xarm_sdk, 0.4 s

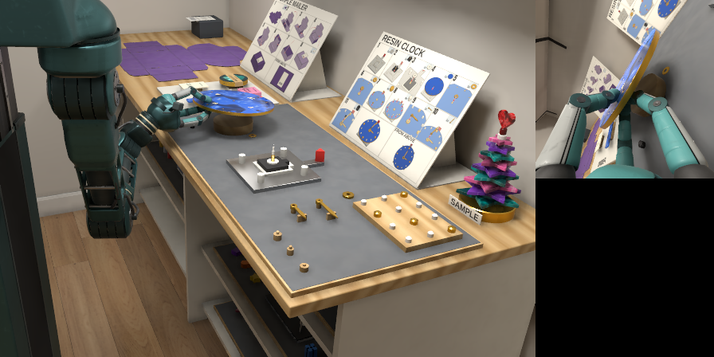R 268 499 933, 86 51 -1, -1 -1 -100, 2, tips 0 -16 152, 5 3 151, -5 3 151. Base. Camera 320 -984 1467, 7 89 -45, 100 -6 4
arm.set_servo_cartesian([268.4, 498.6, 933.2, -90.6, 0.0, -59.5])
arm.set_gripper_position(10)
arm.move_thumb(0.0, -16.1, 152.0)
arm.move_index(4.7, 2.7, 151.4)
arm.move_middle(-5.0, 2.9, 151.1)
base.move(0.0, 0.0, 0.0)

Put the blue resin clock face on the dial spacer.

arm.set_servo_cartesian([292.7, 420.0, 953.6, -90.2, 0.2, -64.8])
arm.set_gripper_position(220)
arm.move_thumb(0.0, 14.3, 132.2)
arm.move_index(-30.2, -17.3, 116.4)
arm.move_middle(28.6, -16.9, 117.6)
